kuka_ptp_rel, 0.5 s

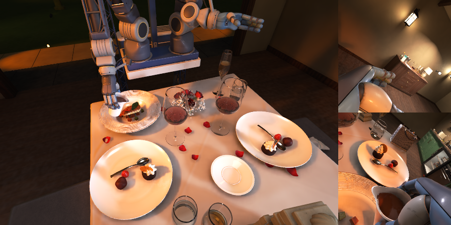R joints 51 23 21 140 -22 -17 12, 566 -291 140, 2 15 -99, 94 -34 -3, 49, tips 12 8 104, 18 68 105, 3 70 105, -11 67 102. L joints 29 10 48 139 63 -78 63, 658 183 418, 99 10 5, 10 -99 12, 81, tips 13 10 103, 18 -89 104, 3 -89 105, -11 -90 102. Torso joints 511. Camera 1145 -251 604, -68 21 -70, 31 95 -2

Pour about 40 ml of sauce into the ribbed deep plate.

R: PTP_REL {A1 -27.74, A2 -1.43, A3 -22.62, A4 0.47, A5 22.60, A6 -0.49, A7 -17.88}
R: GRIP(33.9)
R: SET_thumb({thumb_x 0.7, thumb_y -0.9, thumb_z 0.0})
